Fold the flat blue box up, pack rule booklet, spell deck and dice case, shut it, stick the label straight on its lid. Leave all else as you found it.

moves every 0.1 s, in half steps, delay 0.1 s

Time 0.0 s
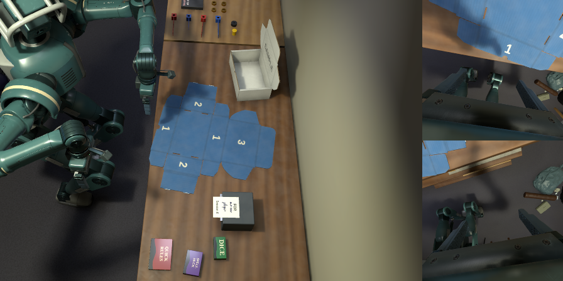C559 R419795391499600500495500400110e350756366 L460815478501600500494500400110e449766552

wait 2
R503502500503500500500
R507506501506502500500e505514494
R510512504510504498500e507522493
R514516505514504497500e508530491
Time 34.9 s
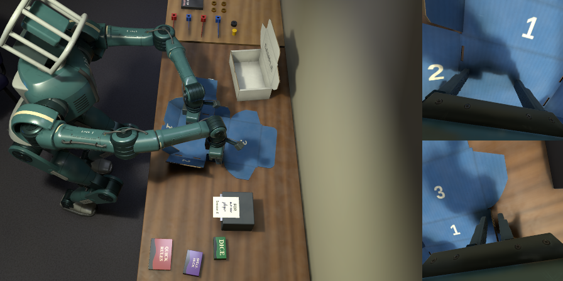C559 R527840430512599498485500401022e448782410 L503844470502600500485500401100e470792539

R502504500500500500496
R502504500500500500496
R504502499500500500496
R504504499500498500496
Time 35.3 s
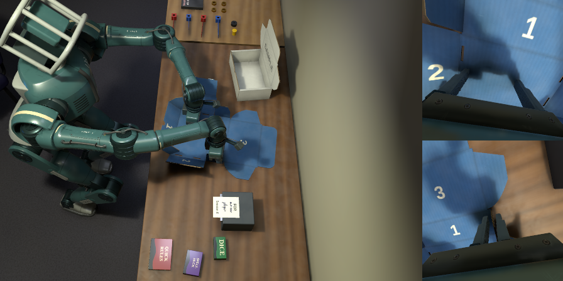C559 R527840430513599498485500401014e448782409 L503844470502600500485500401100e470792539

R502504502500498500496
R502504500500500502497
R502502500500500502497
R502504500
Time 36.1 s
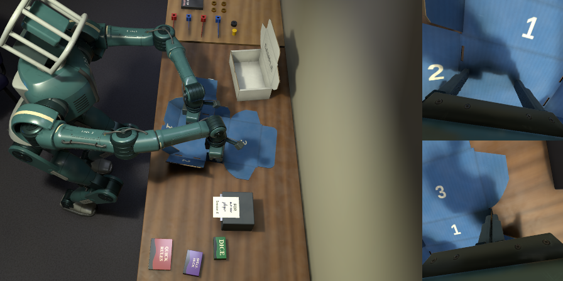C559 R527840430513599499486501401002e448782409 L503844470502600500485500401100e470792539

R499498496496502487500e488470464
R495492497496500474505
R493488497494500467500
R489486498493500461500
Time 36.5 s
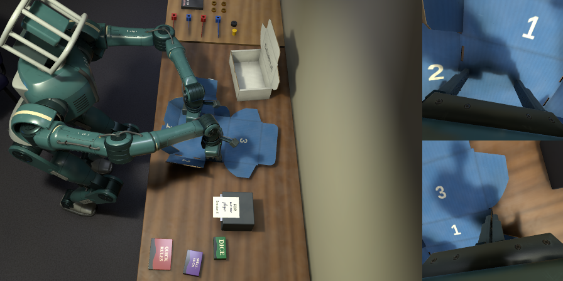C559 R526838430526597497485501401002e446777402 L503844470502600500485500401100e470792539

R484486499492500457500
R478486500494500465500
R472490503496500478500
R465494506498498490500
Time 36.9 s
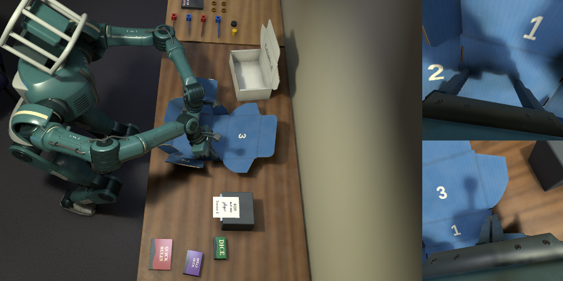C559 R523835430551585492484500401002e438768390 L502844470502600500484500401100e470792539

R459498509
R456504514501496506505
R454512516502496510505
R450522517501496518500
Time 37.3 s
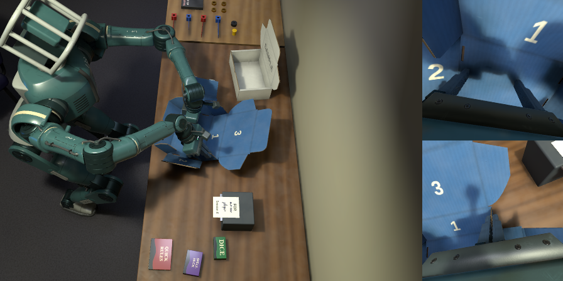C559 R516833430556582491483501401003e434764386 L502844470501600500482500402100e470792539

R450532517503494526500
R450542515506494532500
R452548515506494532500 L505520503500496502510
R458554513502496522500 L501480504
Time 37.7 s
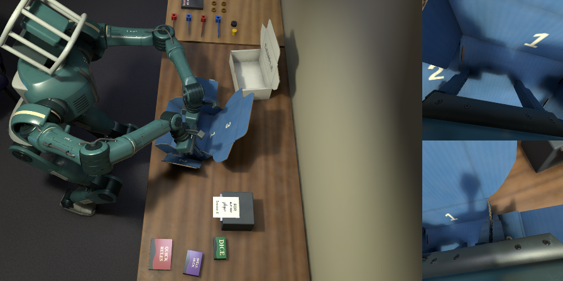C559 R508834432547588493483501401003e433763384 L502844470502600500482500402100e470792539

R468554512500496510500 L498436502498492500500
R479542508 L496412499498478498500
L496424501500462500500
L498446502498446502500
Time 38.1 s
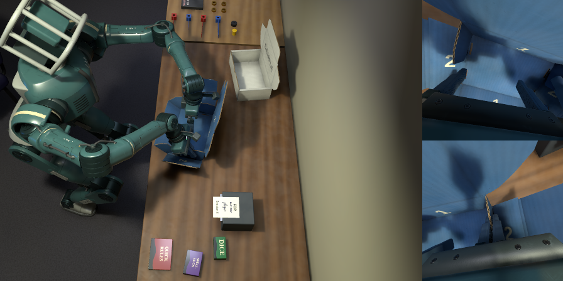C559 R503839433544590493484501401003e432764383 L501831471501600499493499400110e470787540

L497458505498436502500
L496466513498434502500
L494470521498434500500
L493480530498432500500
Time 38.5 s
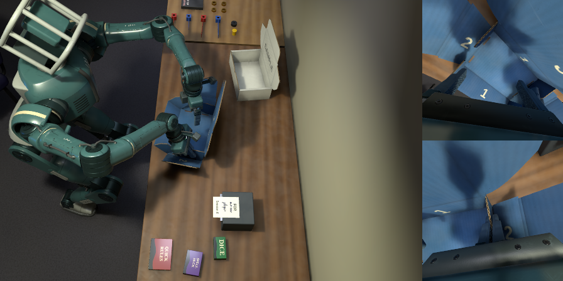C559 R502839433543590493484500401002e432764383 L500822473501600498538498407110e469782541

R500522502 L494486534498432502500
L492492536498432502500
L490494538498432502500
L492498538498434502500e489492544
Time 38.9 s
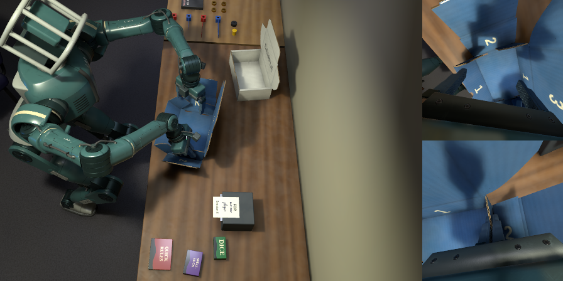C559 R502839433543590493484500401002e432764383 L498819480502600497578497437110e468780549

L492504538498436502500
L491520540498442500500
L490532536498452500500
L496526523498474502500
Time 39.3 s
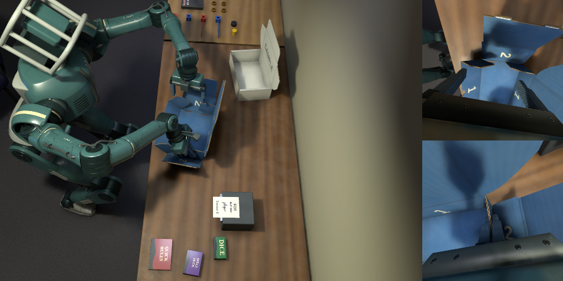C559 R502839433543590493484500401002e432764383 L495821488503600496597496477110e466779558

L501510506500492502500
hold
L502502500
hold
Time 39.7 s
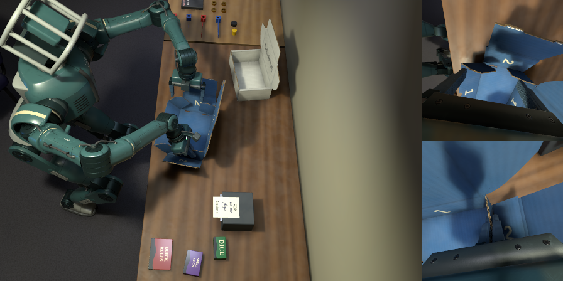C559 R502839433543590493484500401002e432764383 L495823490503600496599497484110e465781561

hold
L504504499
L504506499
hold
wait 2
